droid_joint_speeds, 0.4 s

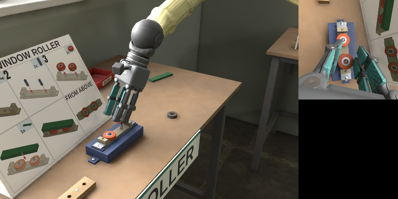R joints 111 18 64 102 98 42 19, 739 170 95, 21 40 -89, 89 -46 0, 34. Torso joints 604. Camera 340 822 523, 37 -81 -45, -91 -42 1

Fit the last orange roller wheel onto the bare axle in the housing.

[-0.02, 0.00, -0.03, 0.01, -0.05, -0.04, 0.03, 1.00, 0.000]
